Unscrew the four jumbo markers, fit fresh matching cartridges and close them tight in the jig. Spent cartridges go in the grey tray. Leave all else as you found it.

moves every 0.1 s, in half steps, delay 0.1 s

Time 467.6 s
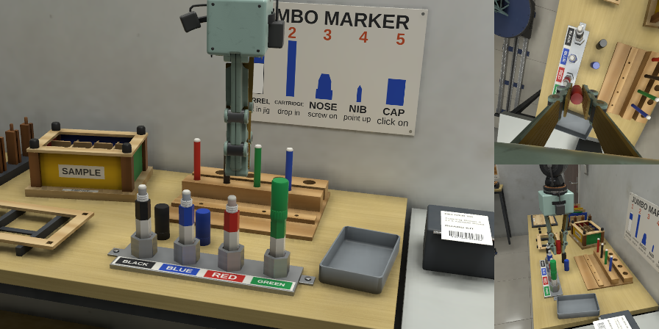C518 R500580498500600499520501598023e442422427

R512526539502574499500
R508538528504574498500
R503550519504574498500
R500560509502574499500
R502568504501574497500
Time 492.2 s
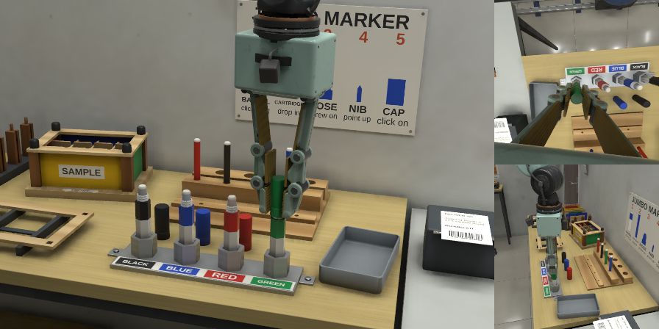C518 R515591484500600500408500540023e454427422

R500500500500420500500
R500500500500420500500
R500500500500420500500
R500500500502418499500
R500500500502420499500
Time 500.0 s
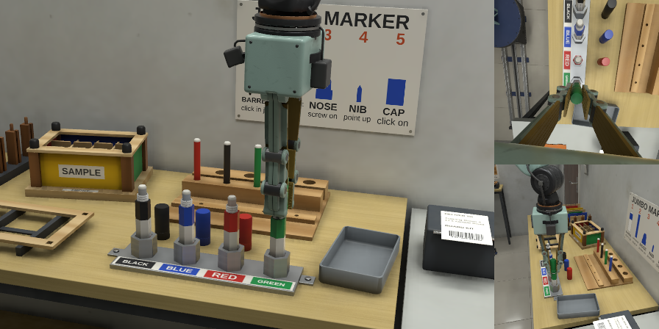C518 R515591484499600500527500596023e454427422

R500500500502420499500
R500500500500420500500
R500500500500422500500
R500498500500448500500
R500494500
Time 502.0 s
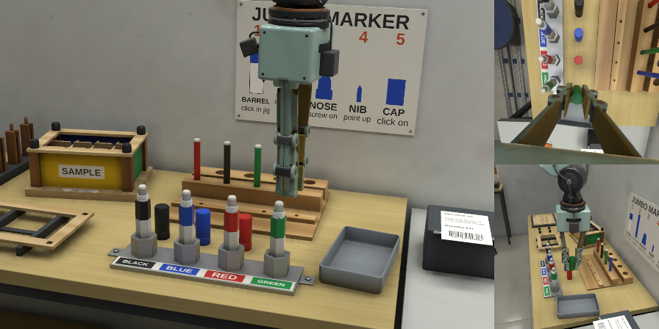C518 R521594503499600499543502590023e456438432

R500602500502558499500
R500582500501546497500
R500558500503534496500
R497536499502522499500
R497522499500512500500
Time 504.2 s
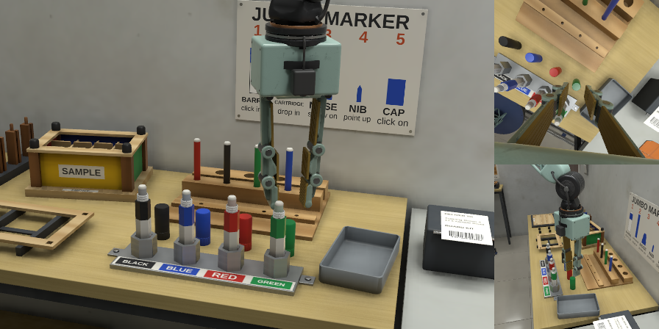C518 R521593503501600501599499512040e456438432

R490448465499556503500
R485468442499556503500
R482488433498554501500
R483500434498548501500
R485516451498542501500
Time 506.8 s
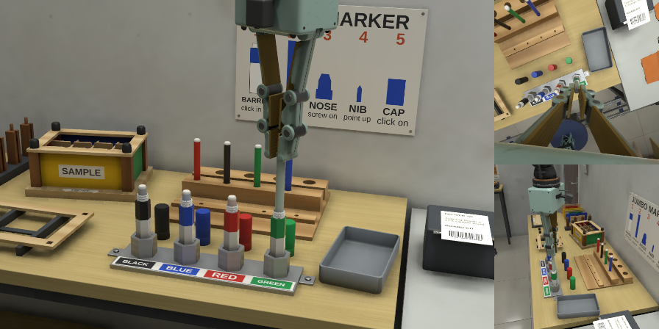C518 R515568484501600501571500429011e447417415

R520470499507500492500
R532496496517502484500
R542516493523506476500
R550530491530506470500
R554532491530506468500
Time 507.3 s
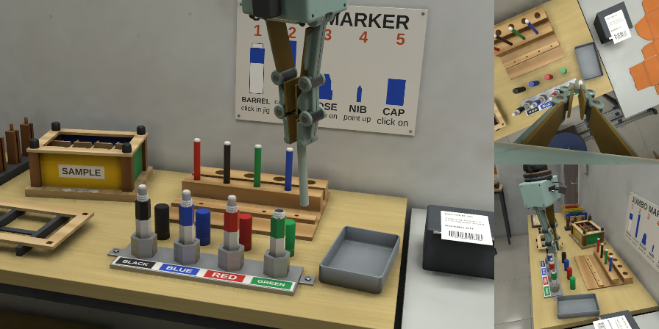C518 R523565483513598513569500428011e444411408

R556532490529506466500
R554534491528506464500
R551530489525506466500
R539526493523502474500
R529526496518498479500
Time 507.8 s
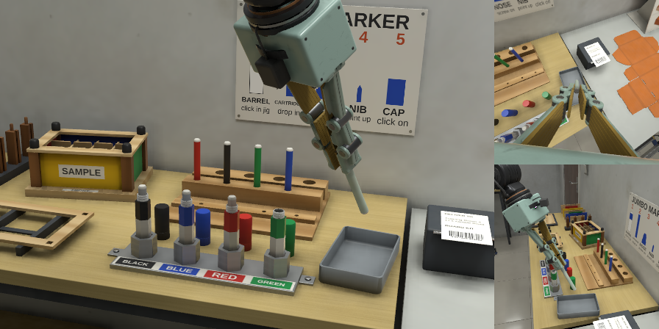C518 R537573481541584535565500424011e446409403

R535528493516494480500
R533532494519486481500
R529540496519478481500
R528546496522468481500
R524554498523460483500
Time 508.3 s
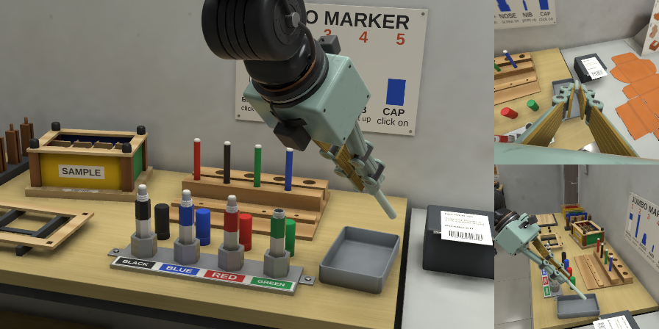C518 R546582480549569554574499433011e458417403

R522566499525456487500
R515578499524454489500
R507576496520464494500
R501566497514482497500
R499550498508496498500
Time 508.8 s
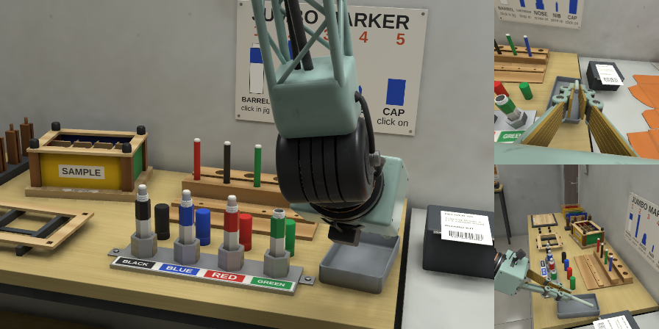C518 R551600479532553579592500462011e487441396

R500536500504500498500
R498520501502500499500
R500506500
hold
hold
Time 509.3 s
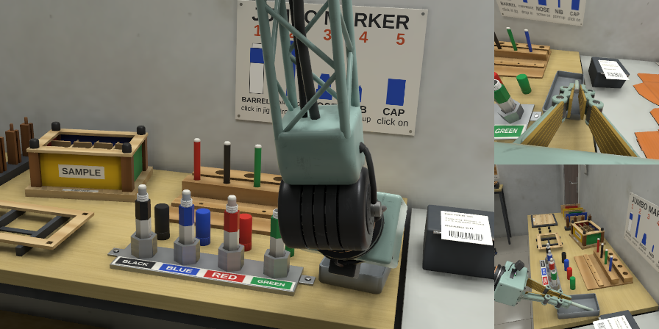C518 R550606479533549581593500463011e493451397

R500500500500500500516
R500500500
hold
hold
hold
hold
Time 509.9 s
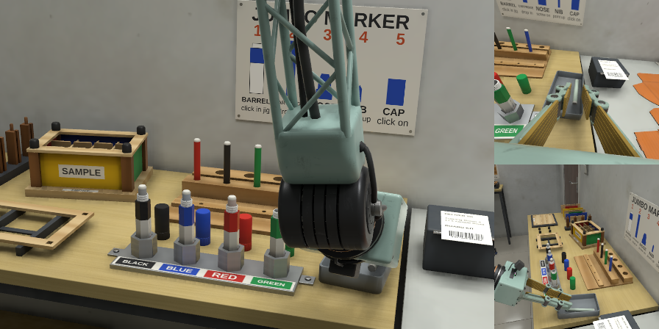C518 R550606479533550581593500463027e493451397

hold
R500482500495502503500
R500454500489508506500
R497434506483520507500
R495434512480534509500
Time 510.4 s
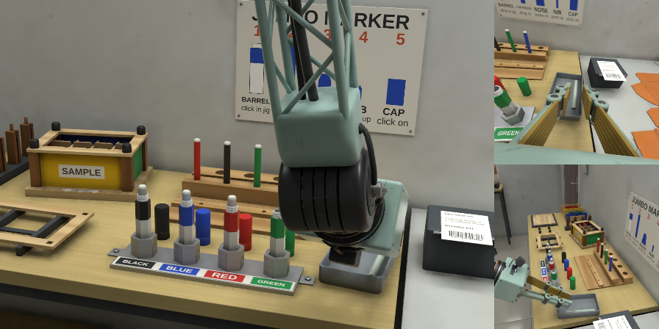C518 R551602479534552578592501460028e489445396

R489438522477542512500
R484442529476544515500
R476452540476536515500
R472464549479526516500
R471472552481518515500
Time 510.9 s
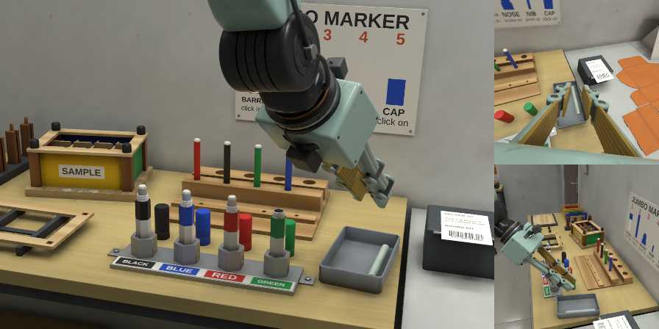C518 R547586485548569554574501433028e463423406

R464480565482508517500
R457486580481500519500
R455492590479492520500
R452494592479488520500
R447494592481488519500
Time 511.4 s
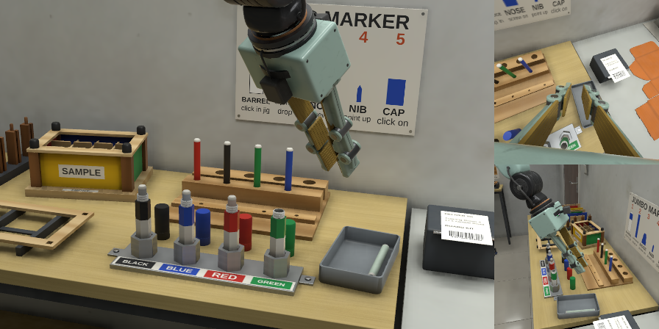C518 R537581504537585537571500429028e450421417

R448494594481488519500
R453494591480488518500
R455494590480488518500
R453496589480488518500
R453498589480488518500
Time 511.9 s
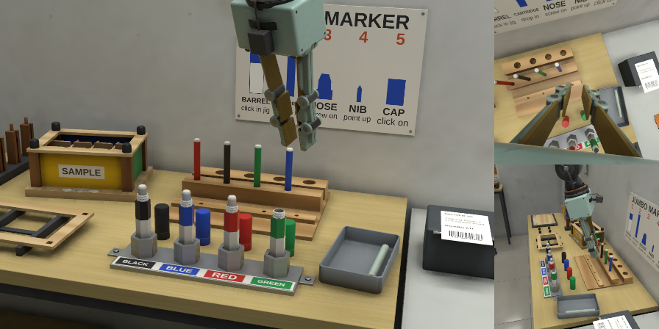C518 R523578529518596521578499437028e447432434

R457500584482490517500
R460500578483490516500
R467510565486492512500
R475526550489494508500
R487536530494496506500
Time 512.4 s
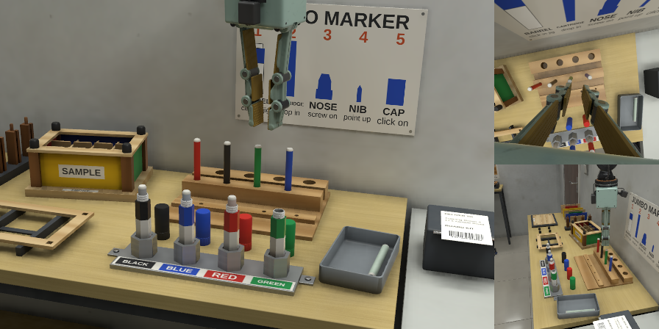C518 R511578551503600503583499445028e447457455

R498536513
R504524503
hold
hold
hold
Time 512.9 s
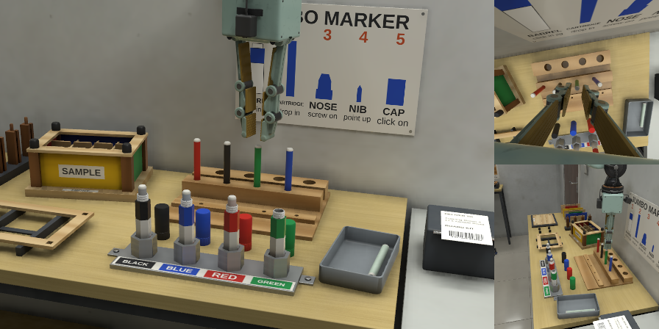C518 R509585556500600499584500446027e448467460

R502504499
R500518500
R500530500
R500532500
R502520499
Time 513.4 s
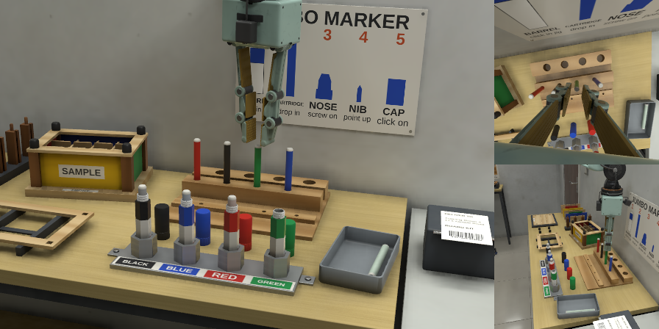C518 R509588555500600500584500446028e448468460

R500510500
R500504500
hold
hold
R500500500500500500480
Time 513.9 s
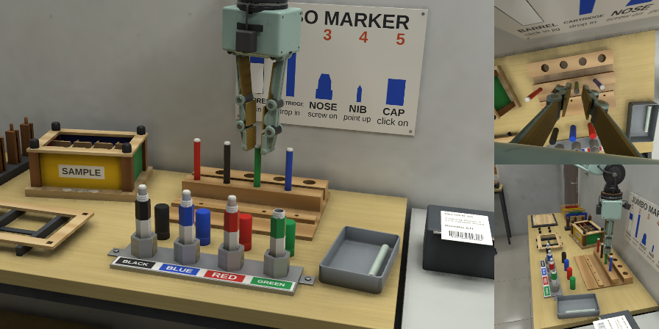C518 R509591555500600500584500446028e449469461

hold
hold
hold
hold
hold
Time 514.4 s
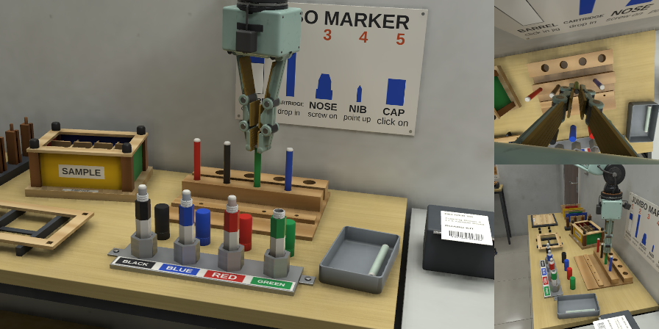C518 R509591555500600500584500446011e449469461

R500482500500502500500
R500452500
R499420498500504500500
R499400498500506500500
R501398488498506501500
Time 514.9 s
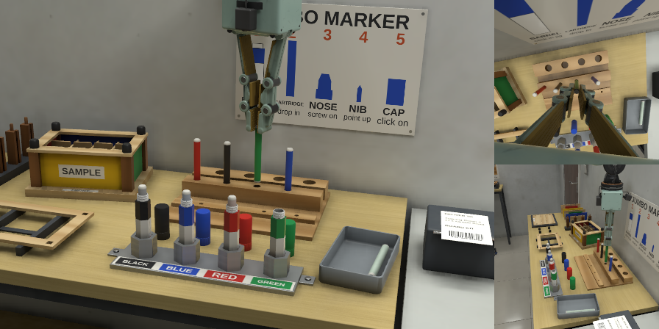C518 R509578555501600501583500444011e447464459

R503406471498506501500
R505428445499508503500
R507454419499508503500
R509476402498506501500
R508492393496506502500
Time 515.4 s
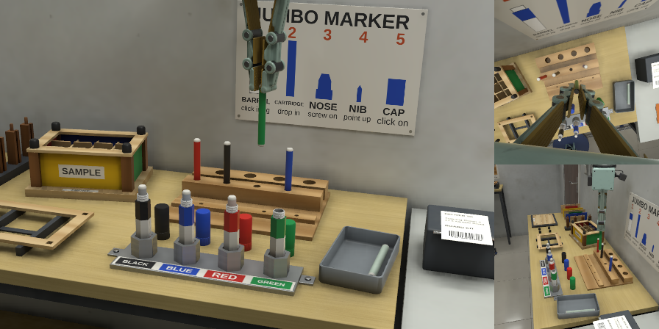C518 R510559541501600501579500439011e445446448

R508496389496506502500
R511500390496506502500
R508498389496506502500
R509500391496506500500
R508500389496506500500
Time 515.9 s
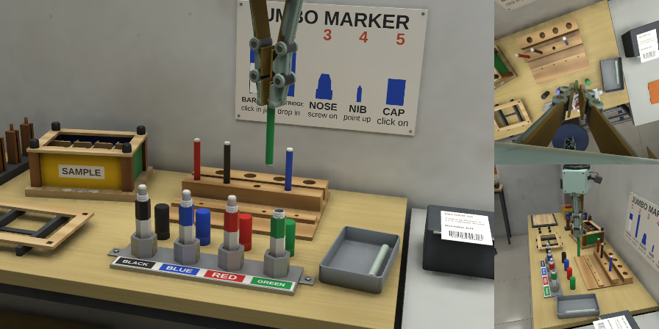C518 R513559511500600502575501434011e444426429

R509498391496506502500
R510502404496506502500
R508508423496506500500
R505518450494504501500
R503526476
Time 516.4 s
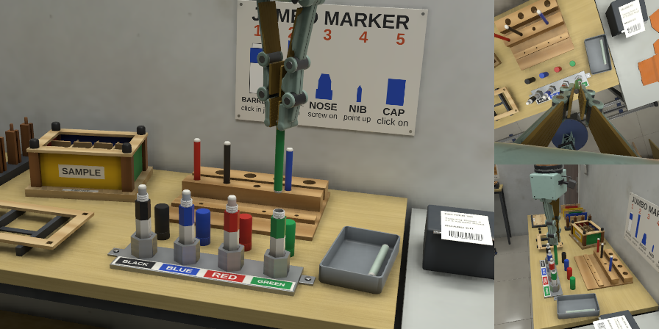C518 R515560486500600502572501430011e444414413

R502524492496502500500
R502514499
R498500501
hold
hold
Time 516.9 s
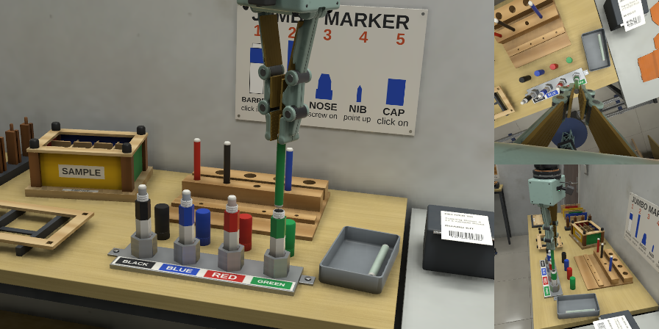C518 R515564484500600500571500429011e445415413

R500504500
R501508502
R501512502
R501514502
R500520500
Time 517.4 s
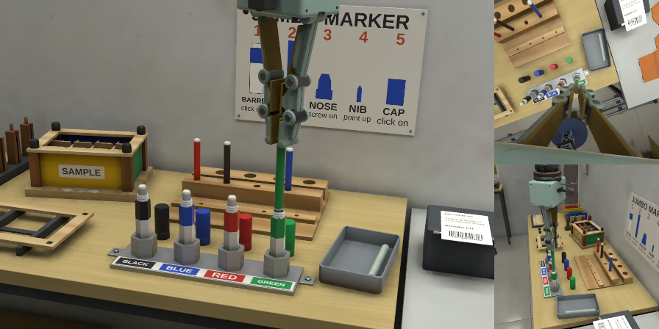C518 R515565484500600500571500429011e446416414

R500530500
R502548499
R502566499
R500574500502500499500
R499574498
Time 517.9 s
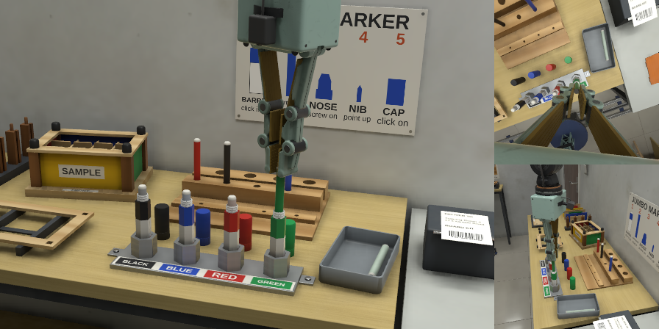C518 R516578484500600499571500429011e449420417

R499554498
R500534500
R500516500
R500512500
hold
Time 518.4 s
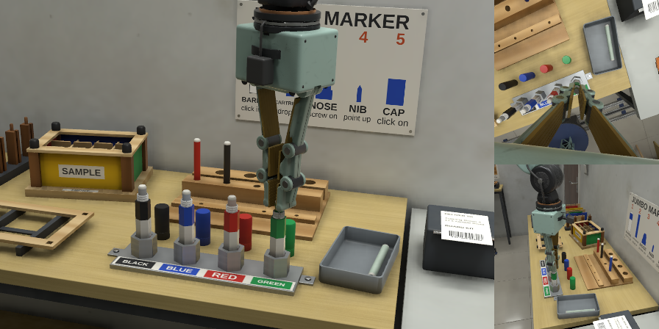C518 R515589484500600500571500429011e453426421

hold
hold
R500500500500500500517
hold
hold
hold
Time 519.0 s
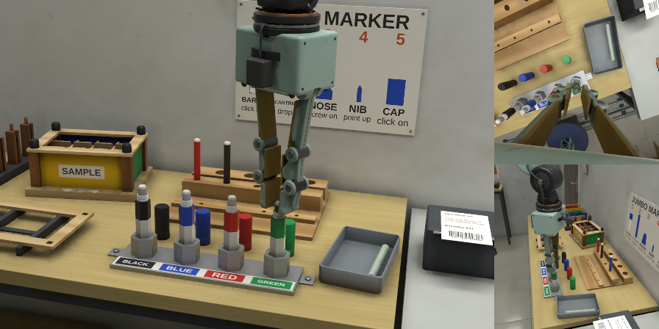C518 R515590484500600500571500429028e453426421

R497486499500498500500
R496462500
R484450504500496500500
R466460509
R445482516498496501500
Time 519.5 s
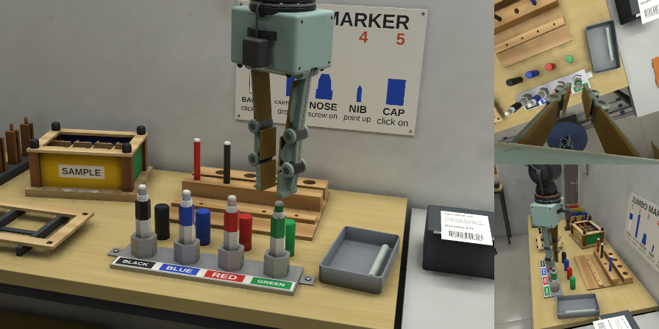C518 R513582484500600501572500431028e450422419

R429494520498494501500
R435512519500494500500
R457532512501494502500
R480542506499496503500
R493540504499498503500
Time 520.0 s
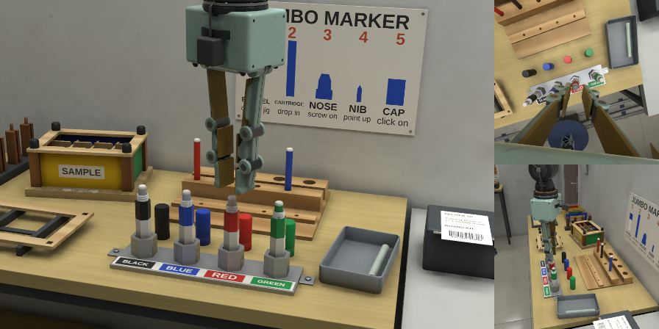C518 R498585488501600500576499435028e442419422

R498526501501498502500
R502510499
hold
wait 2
R500500500500500500480
hold
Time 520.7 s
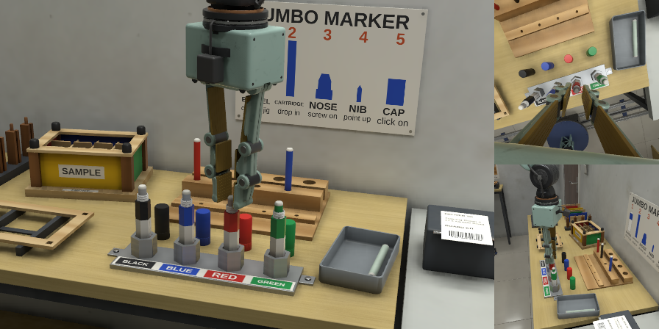C518 R498590488500600500576500436028e444422424

hold
hold
hold
hold
R498484501500500500496
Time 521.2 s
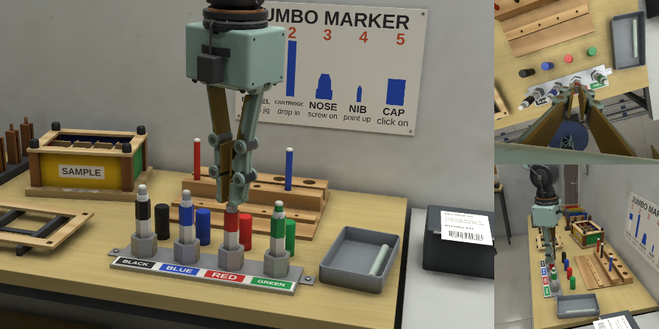C518 R498590488500600500576500436011e444422424

R500456500
R499426498
R500410500
R501408502
R502420499
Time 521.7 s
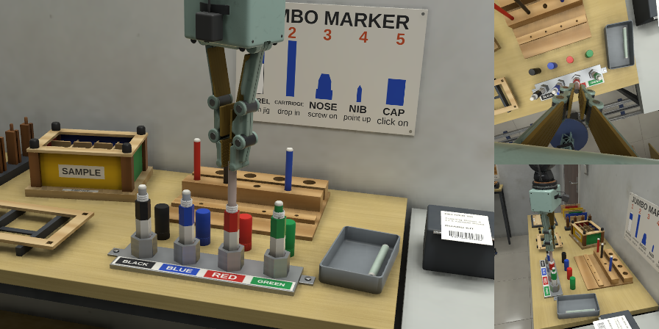C518 R498573489501600501576500436011e439415419

R510444497504502498500
R523470497510504493500
R540496494515504485500
R559516491523506479500
R569526488529508473500
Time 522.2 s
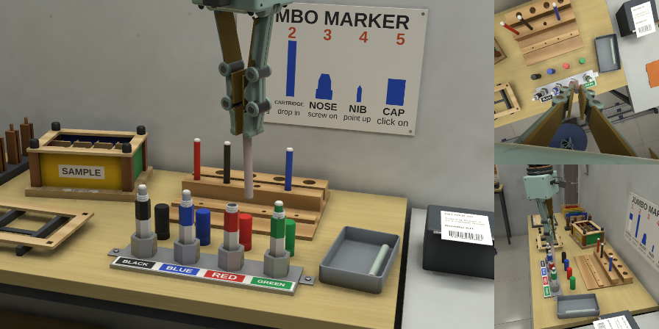C518 R504563488508599508575500434011e435408411

R572530486531508470500
R575532487532510467500
R576532484532510467500
R570530483526508468500
R559528487522504473500
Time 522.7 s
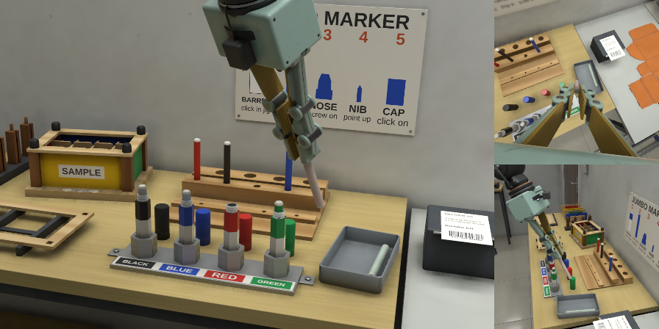C518 R524572484534588534569501428011e440406404

R551526489520500478500
R554526482521494480500
R547534491521486480500
R545542494521478480500
R544548492524470481500
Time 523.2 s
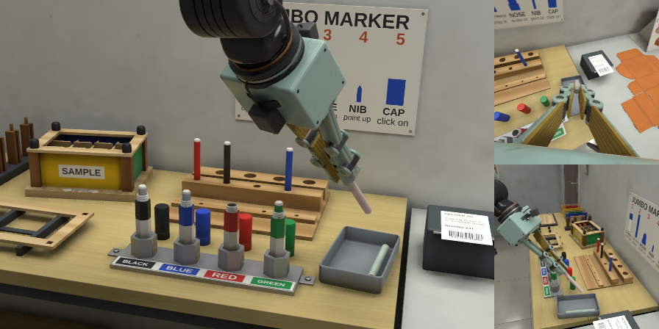C518 R538580482547572551573500432011e452414404

R539560493526462481500
R529574496526458486500
R519582497522458490500
R509574495517470493500
R503562496512486496500
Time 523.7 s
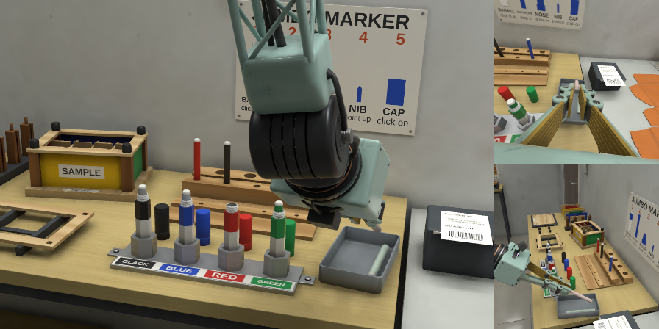C518 R546597481534554577592499460011e481437399

R499544498508498498500
R500532500
R500518500
hold
hold
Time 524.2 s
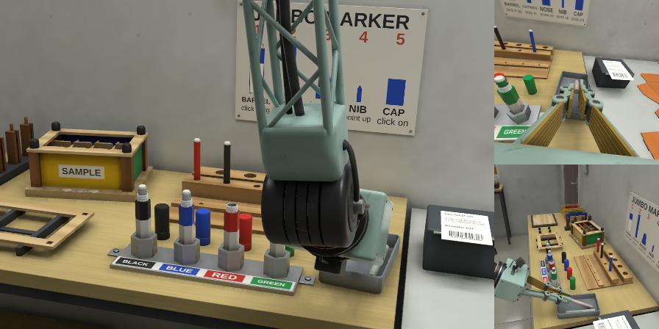C518 R546606481533550580593500462011e492450399

R500498500500500500517
hold
hold
hold
hold
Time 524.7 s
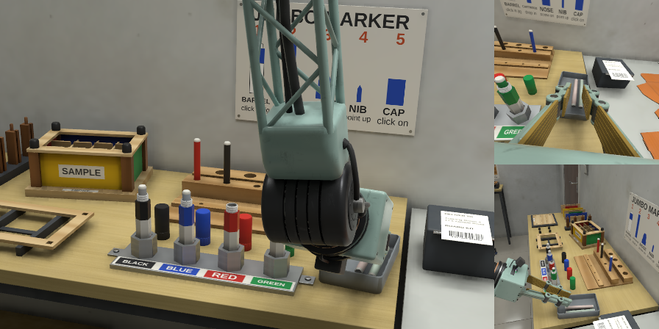C518 R546606481533550580593500462028e492450399

R500476500495504503500
R500446500487510505500
R495428507481522508500
R490430515479536511500
R478438527476542515500
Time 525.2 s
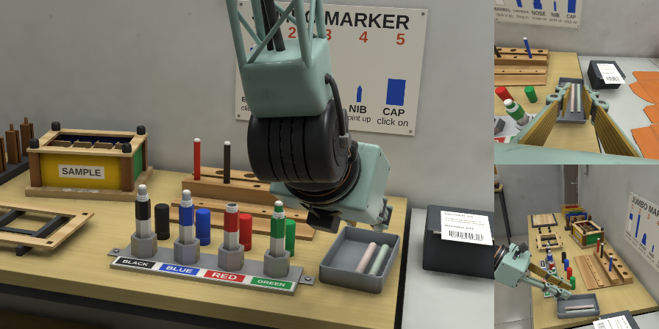C518 R546595482539558572588501452028e482438400

R467442536476540515500
R458454552475530516500
R446466565475520518500
R437476577478510519500
R431488583480500518500
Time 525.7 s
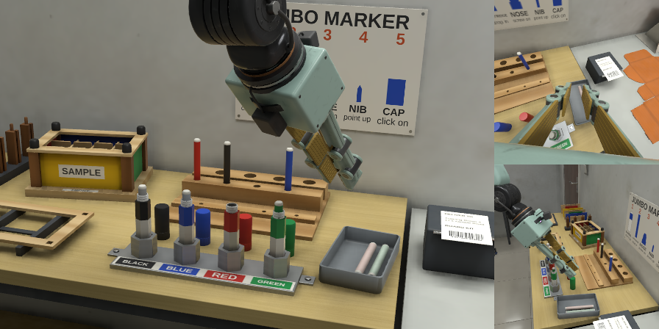C518 R536582494544576547572501431028e453419411

R434492583482492517500
R434494583482488517500
R433496586482488517500
R428494591483486516500
R433494586483486514500
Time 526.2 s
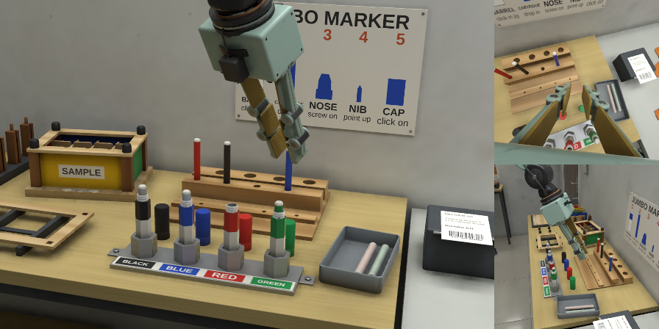C518 R517580517529590534577499436028e442419423

R435496582483486516500
R435496582483486516500
R435496582481488515500
R435496582483488514500
R436498584483488514500
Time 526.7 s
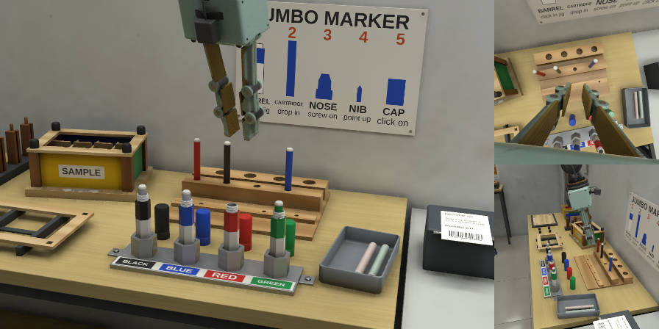C518 R499578540513597518584499446028e436429439

R440498578483488514500
R441502577483488511500
R448510569485490510500
R462522552489494508500
R479532532494496506500
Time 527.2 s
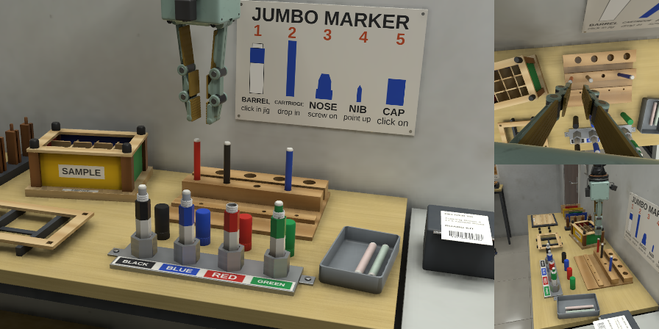C518 R482578560502600502589499455028e431449458

R491536514
R500528504
hold
hold
hold
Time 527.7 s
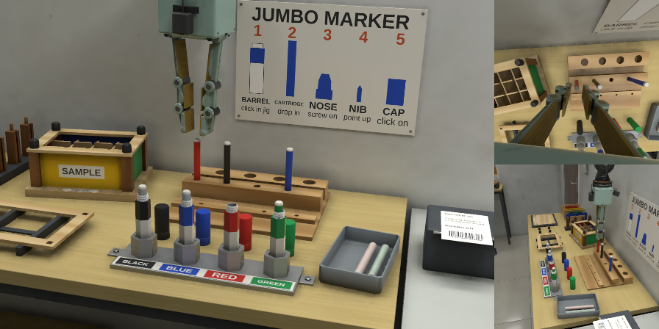C518 R480585563500600500590500456028e432458464

R500500500500500500500
hold
hold
R500518500
R500532500
